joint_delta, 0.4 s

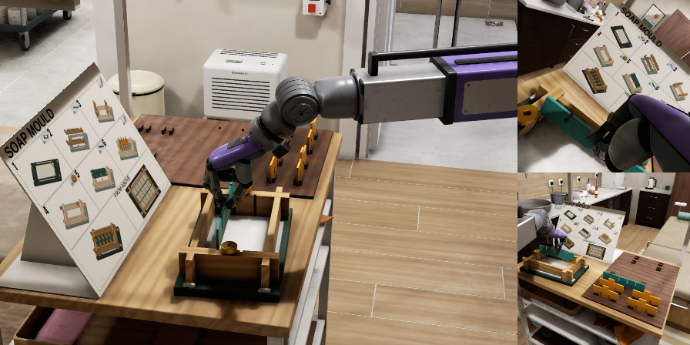R joints -2 88 125 -13 -51 21, 775 15 104, 4 -1 -100, 97 -23 4, 0, tips 16 41 121, 22 57 121, 4 57 121, -8 31 78, -18 32 70. Torso joints 699. Base. Camera 880 1364 851, -11 -89 -45, -99 11 1

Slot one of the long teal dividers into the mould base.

R500479500496520506499t501507497i500496499m500498499r499500500l500500501
